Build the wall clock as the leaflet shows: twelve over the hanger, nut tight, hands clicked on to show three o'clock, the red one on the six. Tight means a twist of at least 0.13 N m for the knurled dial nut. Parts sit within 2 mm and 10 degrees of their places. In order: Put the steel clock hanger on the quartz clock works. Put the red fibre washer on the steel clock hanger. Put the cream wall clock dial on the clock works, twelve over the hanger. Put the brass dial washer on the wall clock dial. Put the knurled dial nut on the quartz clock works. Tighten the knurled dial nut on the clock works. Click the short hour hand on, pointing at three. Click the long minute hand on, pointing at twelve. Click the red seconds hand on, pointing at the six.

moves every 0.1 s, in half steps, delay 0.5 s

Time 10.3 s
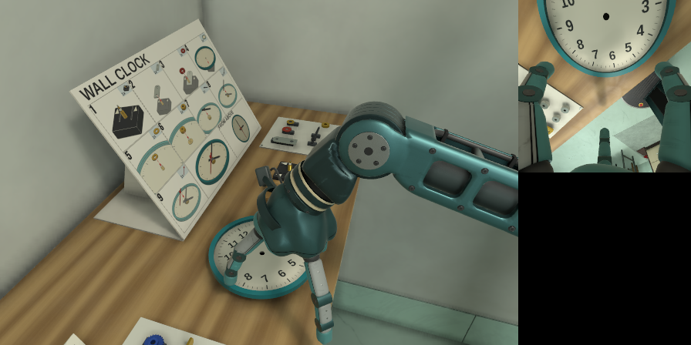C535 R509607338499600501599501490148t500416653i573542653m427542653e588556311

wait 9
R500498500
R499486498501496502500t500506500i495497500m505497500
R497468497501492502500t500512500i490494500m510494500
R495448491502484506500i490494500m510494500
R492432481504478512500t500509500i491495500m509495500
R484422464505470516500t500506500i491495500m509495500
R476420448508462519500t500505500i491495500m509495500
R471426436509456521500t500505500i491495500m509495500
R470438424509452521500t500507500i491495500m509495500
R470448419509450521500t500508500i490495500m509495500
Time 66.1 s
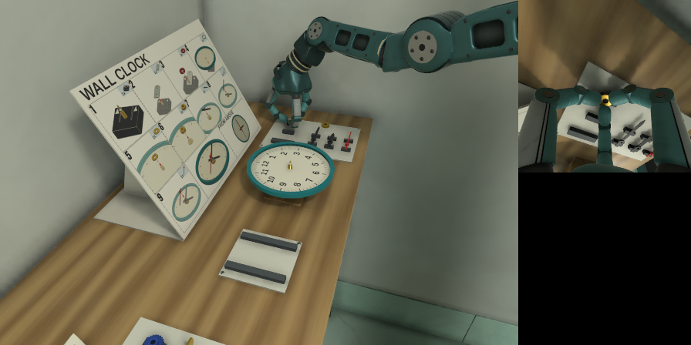C535 R518620476500600500594500467013t500486636i513508637m487508637e575551418

R499458462518494517500
R501464450521490518500
R499464439522488519500
R496464417524484523500
R494466399520482520500
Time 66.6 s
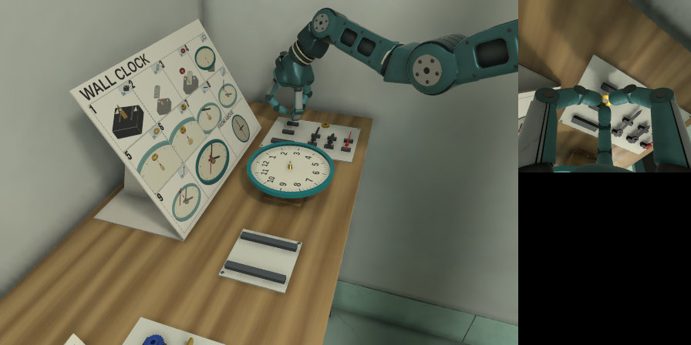C535 R518611473494600507595508470013t500486636i513508637m487508637e579563412

R493472390512480511500
R492480391502478499500
R488488393491478489500
R486494393483478478500
R486498393477480467500
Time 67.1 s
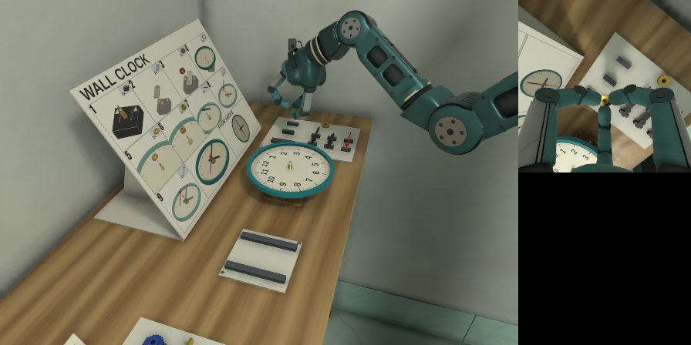C535 R517601455474593524594530485013t500486636i513508637m487508637e588583395

R488504396474482464500
R488512408478486466500
R492518429484490475500
R496524460
R500522486
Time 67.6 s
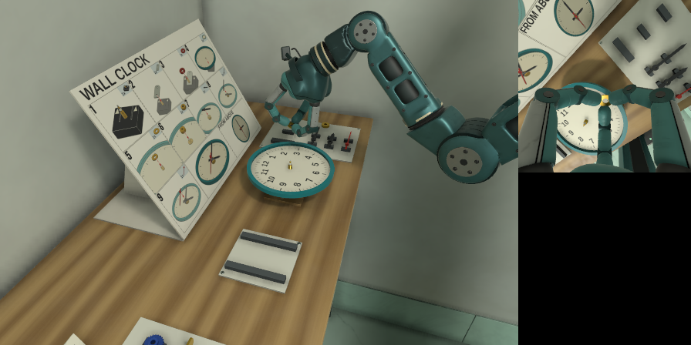C535 R515599426482598512598518501013t500486636i513508637m487508637e584585387

R501514497
R501504502500500500500
hold
hold
hold
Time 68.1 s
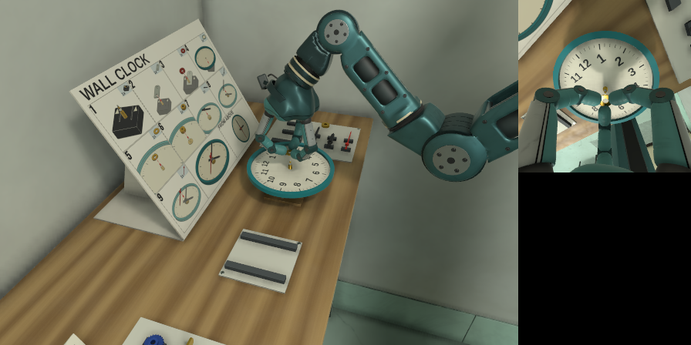C535 R513603411499600500600500507013t500486636i513508637m487508637e578582384

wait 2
R500506500
R497514499499500498500
R500522500
R500522500
R500520500
R500514500
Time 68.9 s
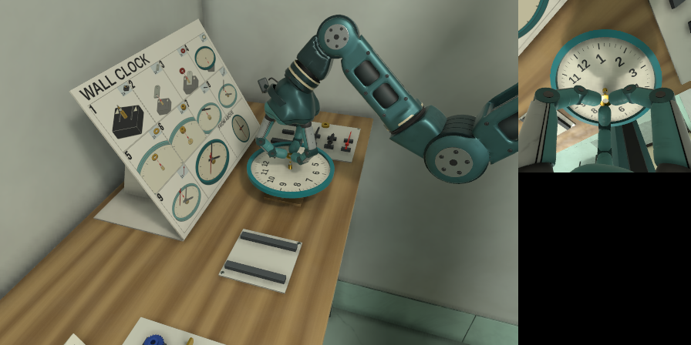C535 R514604411499600500600501507013t500486636i513508637m487508637e579583384

hold
hold
hold
R500502500
R500504500
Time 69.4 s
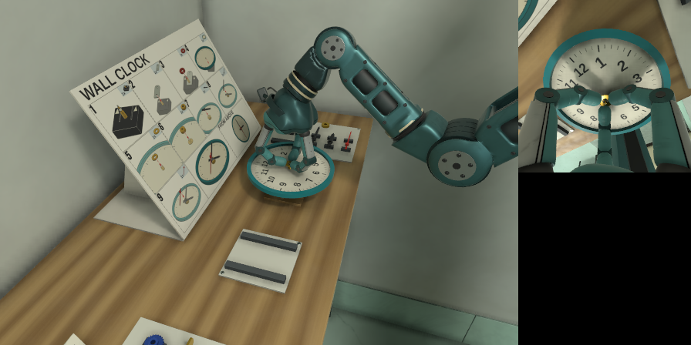C535 R513609411500600500600500507013t500486636i513508637m487508637e580584383

R500506500
R500504500
hold
hold
Rt500501500i496498498
Ri499499499m501499499
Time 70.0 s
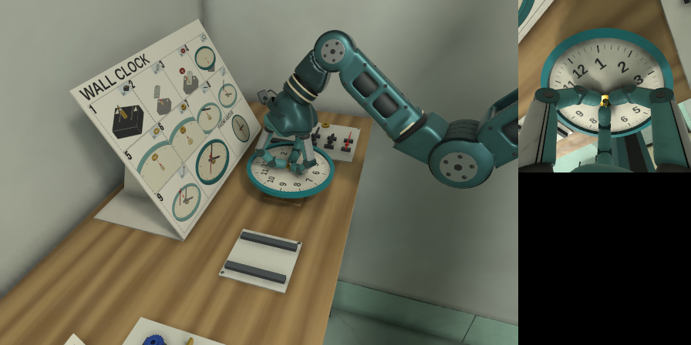C535 R513610411500600500600500507013t500486636i513508637m487508637e580584382

Rt500499500i501500500m499500500
Rt500498500i501501500m499501500
Rt500497500i502501500m498501500
Rt500496500i503502500m497502500
hold
hold
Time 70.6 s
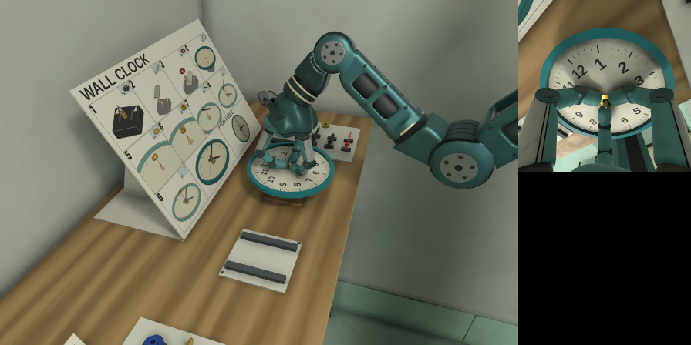C535 R513610411500600500600500507013t500486636i513508637m487508637e580584382

Rt500499500
hold
hold
R500488500t500498500i502501500m498501500
R502474503
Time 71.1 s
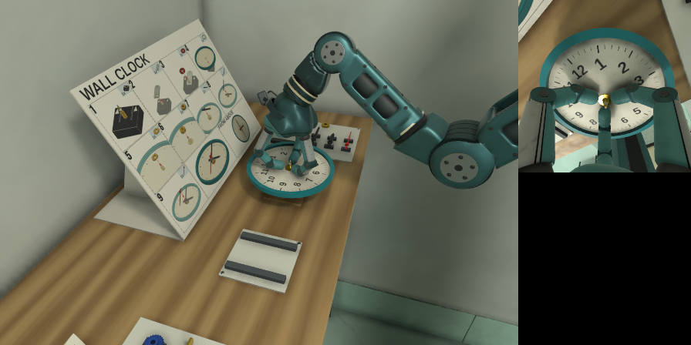C535 R513610411500600500600500507021t500481636i516509637m483510637e580584382

R509464521503500505500
R519462540507500515500
R533470567516500525500
R544482583523498533500
R549494594527500530500
R547498596525500524500
R543502596519500511500
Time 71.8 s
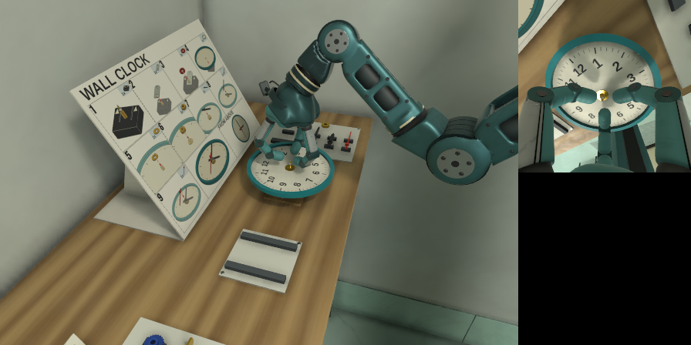C535 R514605414498600501600502507025t500479636i518511637m482511637e580584384

R541506597512500500500
R542510599501500490500
R542512599491500482500
R540518598481500474500
R536524593473500470500
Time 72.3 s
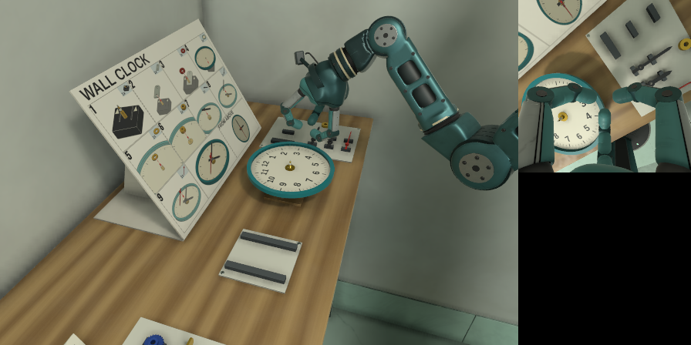C535 R525601437474594521596524511026t500479636i518511637m482511637e593589387

R532532579471500473500
R525540560475500480500
R514540534485500488500
R508532512
R502518499
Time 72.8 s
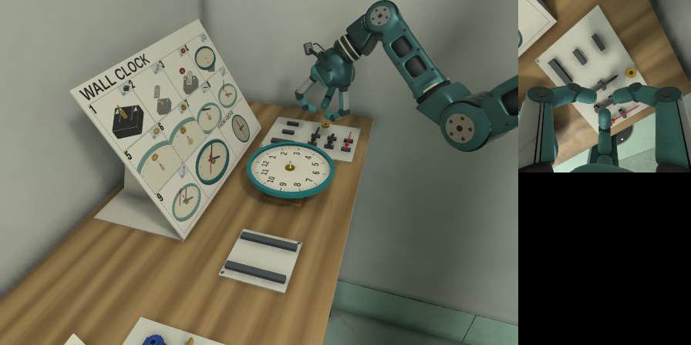C535 R537606464490599512599509510026t500479636i518511637m482511637e592576408

R501508497
hold
hold
hold
hold
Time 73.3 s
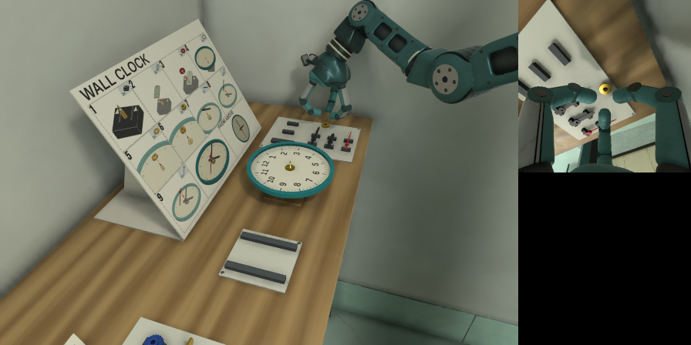C535 R541614473500600499600500509026t500479636i518511637m482511637e590565417

hold
R500504500500506500500
R499510503500512500500
R501518502500516500500
R501522502500514500500
R500522500
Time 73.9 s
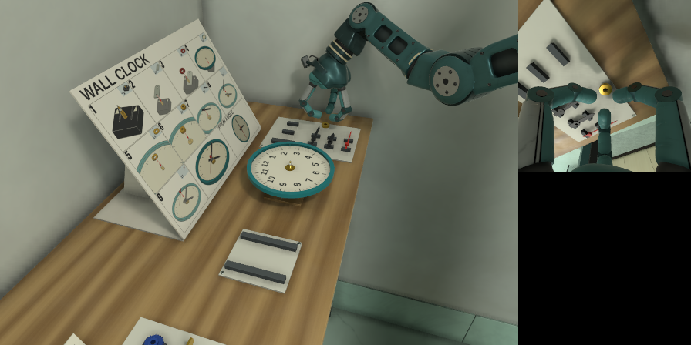C535 R541614473500600500600500509026t500479636i518511637m482511637e590566417

R500518500
R500512500
R500508500
hold
hold
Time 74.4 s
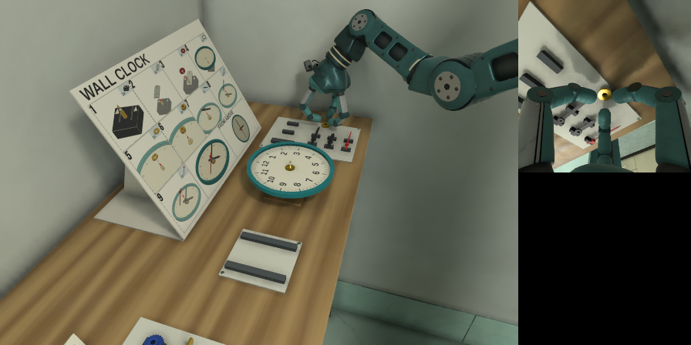C535 R541619473500600500600500499026t500479636i518511637m482511637e590568415

hold
Rt500505500i496497500m505497500
hold
Rt500505500i495497500
Rt500504500i495497500m505497500
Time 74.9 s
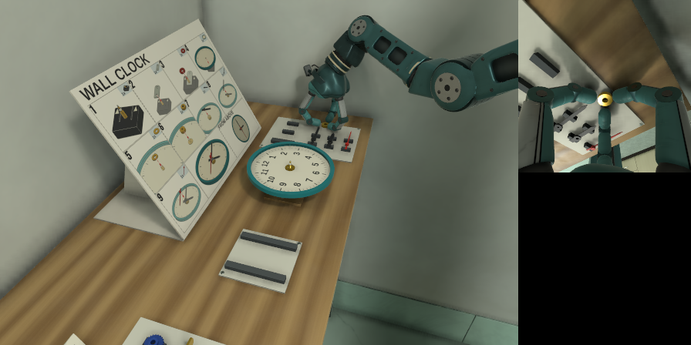C535 R541621473500600500600500499026t500479636i518511637m482511637e590568415

Rt500504500i495497500m505497500
Rt500499500i499499499m501499499
Rt500501498i496498496m504498496
Rt500503496i494497494m506497494
Ri494497496m506497496
Rt500503498
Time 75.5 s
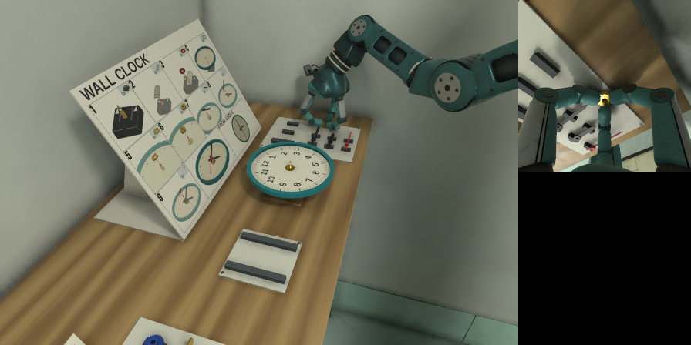C535 R541621473500600500600500499015t500485637i514508637m486508637e590568415

hold
hold
R500496500
R500486500e500488500
R500474500e500472500
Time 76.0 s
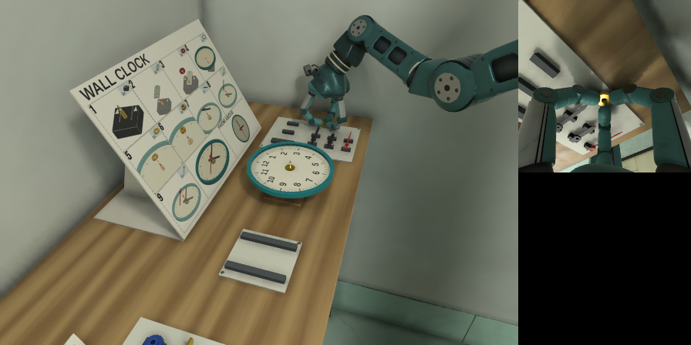C535 R541621473500600500600500499015t500484636i514508637m487508637e590568415

R500460500e500458500
R500448500e500454500
R500444500e500454500
R500448500e500456500
R500456500e500458500
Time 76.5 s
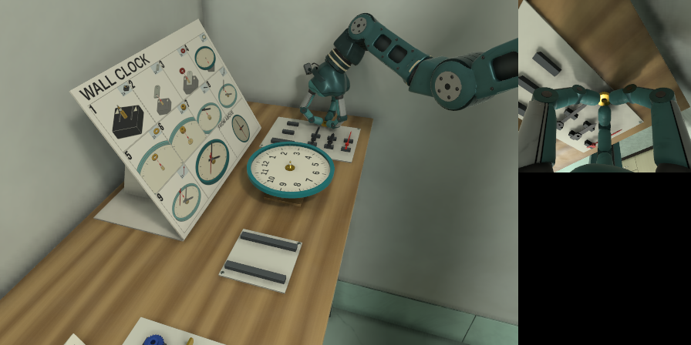C535 R541618473500600500600500499015t500484636i514508637m487508637e590566415

R500462500e500458500
R500458500e500458500
R500456500e500458500
R500458500e500458500
R500458500e500458500
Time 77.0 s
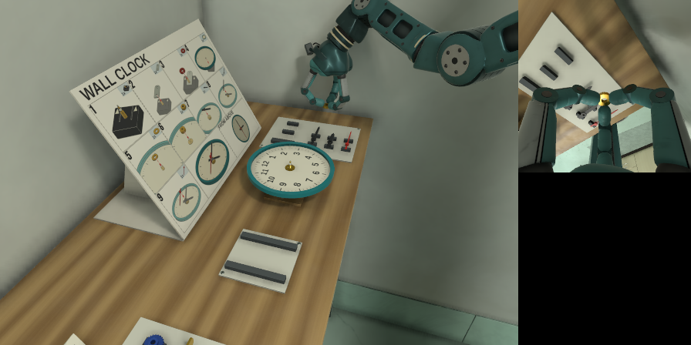C535 R541605473500600500600500499015t500484636i514508637m487508637e590554415

R500462500e500460500
R500462500e500460500
R500466500e499460498
R500476500e501464497
hold
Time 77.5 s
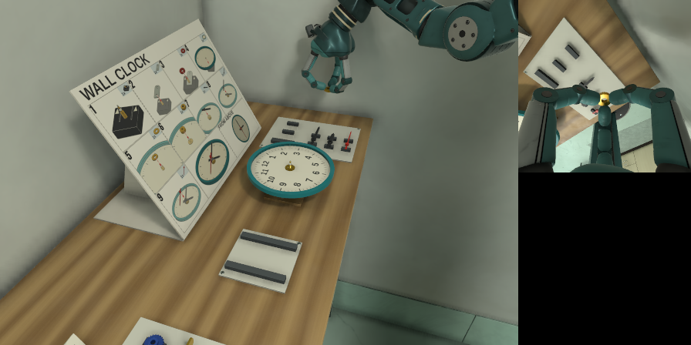C535 R541594473500600500600500499015t500484636i514508637m487508637e590543415

hold
hold
hold
hold
R498492494503500501500
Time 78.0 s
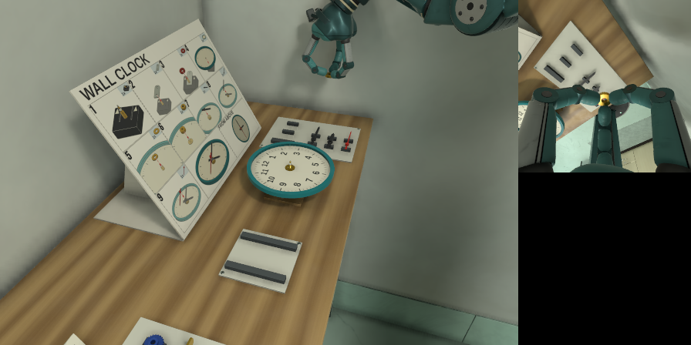C535 R541587473500600500600500499015t500484636i514508637m487508637e590534415

R495486484504498502500
R487486465509492506500
R479486449515486512500
R472490427524480518500
R467492412531474523500
R462498401530468524500
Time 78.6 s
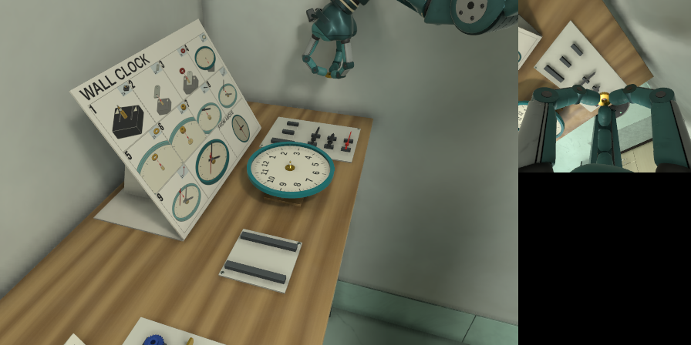C535 R541586472499600501600501499015t500484636i514508637m487508637e591536414

R460502397524464518500
R458506398515462509500
R456512402506460498500
R454518403497460488500
R454524403490462480500
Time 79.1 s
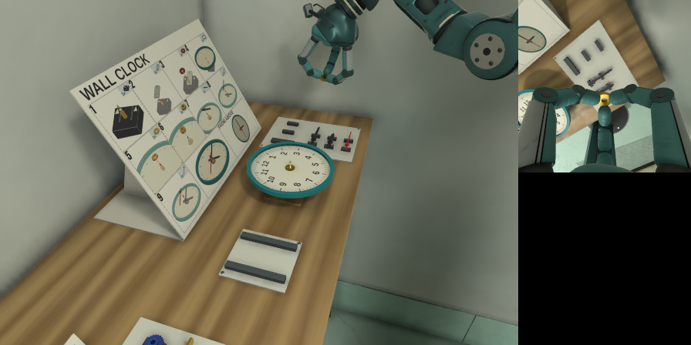C535 R534583458486598516598512514015t500484636i514508637m487508637e595550399

R456532407483464470500
R459542415479468464500
R467552433481474467500
R478558455485480476500
R489550476491488487500
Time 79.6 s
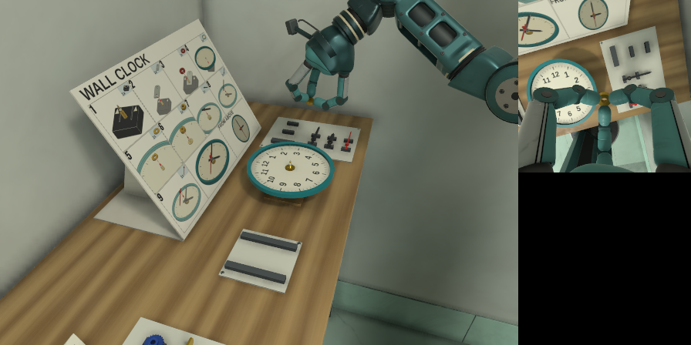C535 R522586429476595518585512551015t500484636i514508637m487508637e594556384

R497534492
R502518499
hold
R500500500500500500500
hold
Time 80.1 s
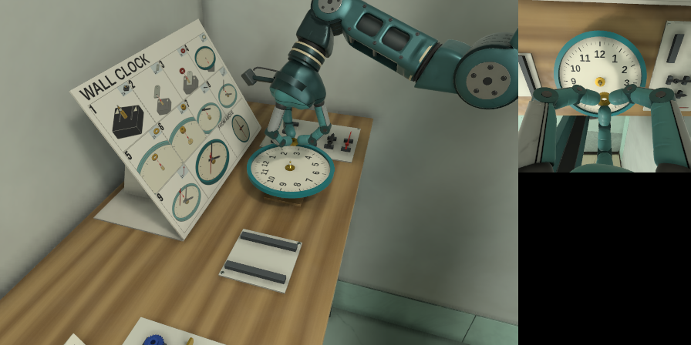C535 R514599411499600501572500569015t500484636i514508637m487508637e581550386

hold
hold
hold
R501504502
R499510503498500501500
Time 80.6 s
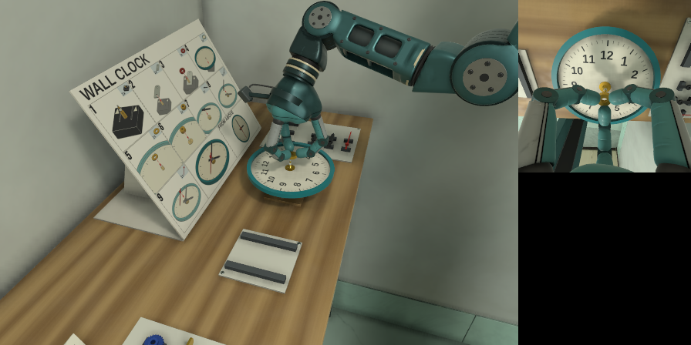C535 R514603411500600500572500570015t500484636i514508637m487508637e581550386

R499516503
R499518503
R501518502
R500516500
R502512499
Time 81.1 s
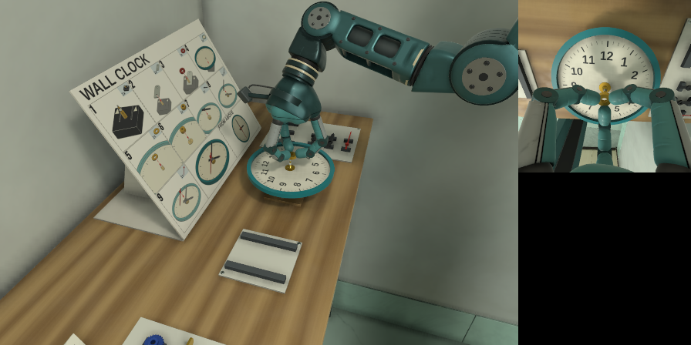C535 R514603411500600500572500570015t500484636i514508637m487508637e581550386

R500508500
hold
hold
hold
R500502500500504500500i493496495m507496495
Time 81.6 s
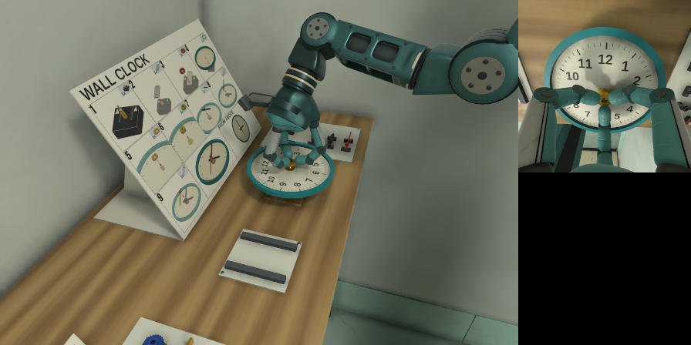C535 R514608411500600499572500570015t500484636i514508637m487508637e581549386

R502504499500514500500
R502504499500544500500i492496494m508496494
R500502500500576500500
R500502500500594500500
R500502500500598500500
R500502500500598500500
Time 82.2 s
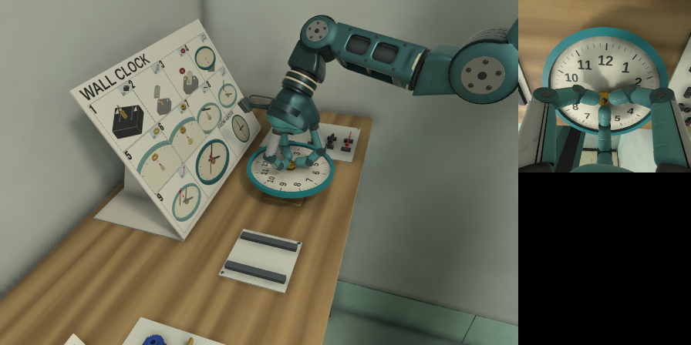C535 R514609411500600499573500568015t500484636i514508637m487508637e581550386

R500500500500590500500
R498500501500558500500
hold
R499500503500504500500
hold
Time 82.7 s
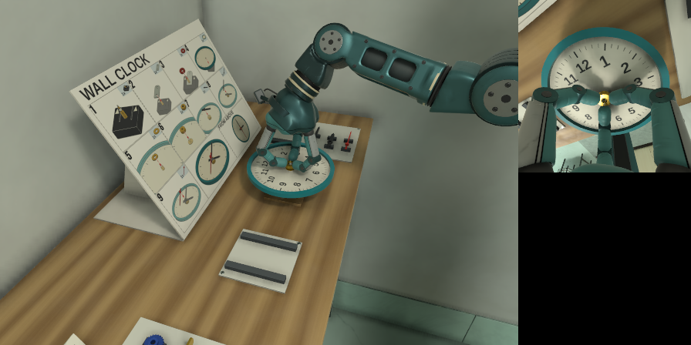C535 R514609411500600499600500504015t500484636i514508637m487508637e588556377

Ri494497496m506497496
R501502502502496499500t500501500i498499499m502499499
R501504502502486499500t500499500i501500500m499500500
R501506502500448500500t500498500i501501500m499501500
R501504502499410498500t500497500i502501500m498501500
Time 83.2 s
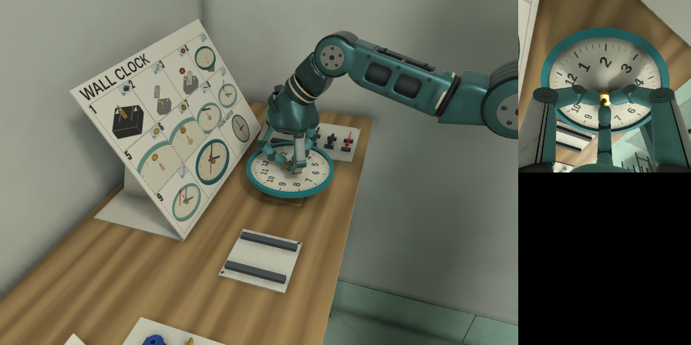C535 R514609411499600499595500470015t500484636i514508637m487508637e589557375

R500502500500388500500i502501500m498501500
R500502500498384501500i502501500m498501500
R500500500498384501500t500499500
R500498500498384501500
R498498501499384503500
R498498501498386501500
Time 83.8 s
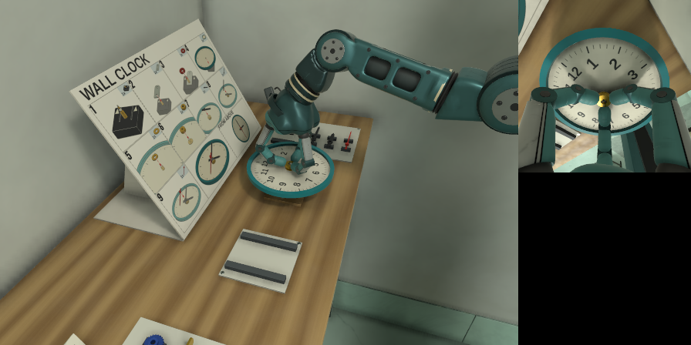C535 R514609411501600500600499503017t500482636i514508637m485508637e588556378

R500498500500402500500t500501500
R500500500500418500500
R500502500500428500500
R500498500500452500500
R502498499500480500500
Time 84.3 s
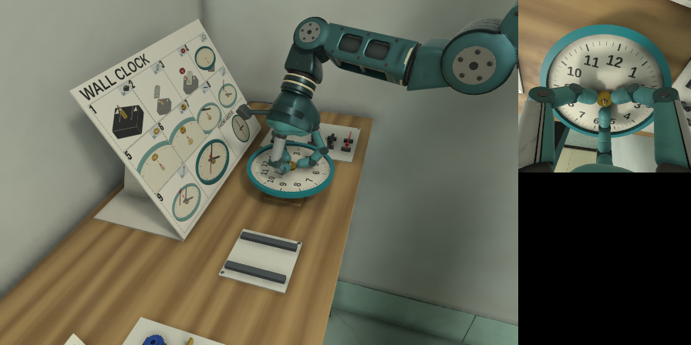C535 R514610411500600500538500592021t500481636i516509637m484509637e573541391

hold
R502500499
R502500499500500500500
hold
Rt500501501i498499500m502499500
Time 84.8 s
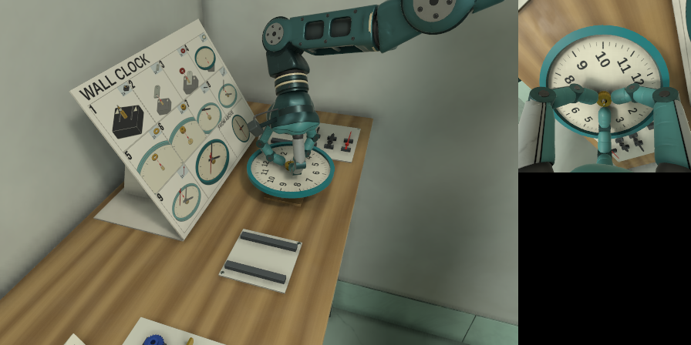C535 R514609412500600500479500598021t500481636i516509637m484509637e562527396

R499500498500504500500t500505501i496497500m505497500
R499500498500510500500t500505500
R499502498500532500500t500505500i499500500m505497500
R500502500500560500500t500501498i498499498m502499498
R500502500499580498500t500503497i495497496m505497496
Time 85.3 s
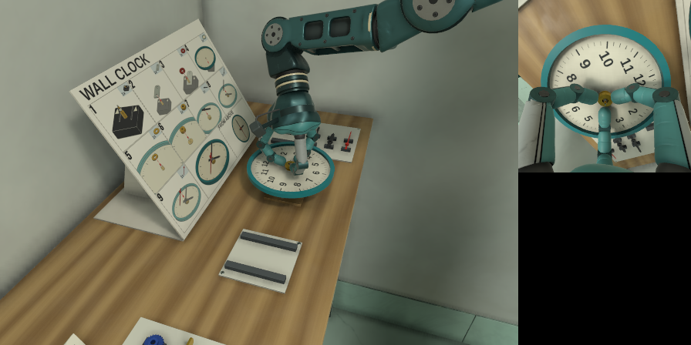C535 R514609411500600500477500597021t500481636i516509637m484509637e562527396

R500504500500596500500
R500502500500610500500
R500502500500616500500
R500502500500616500500i493496496m506497496
R500502500500616500500t500504498m506497495
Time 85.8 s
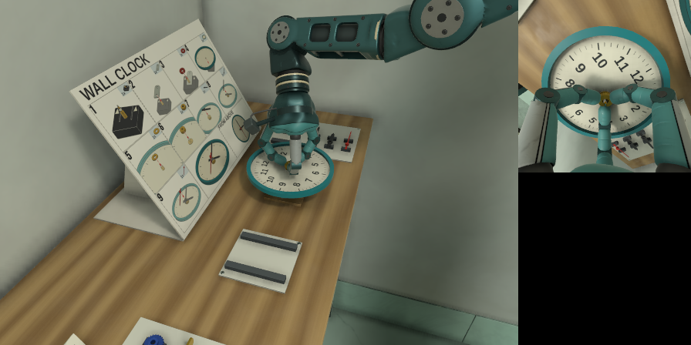C535 R514609411500600500507500600015t500484637i515509637m487508637e570538392

R501502502500616500500i492495495m507496495
R503502501500616500500
R503502501503608501500
R500502500501570502500
hold
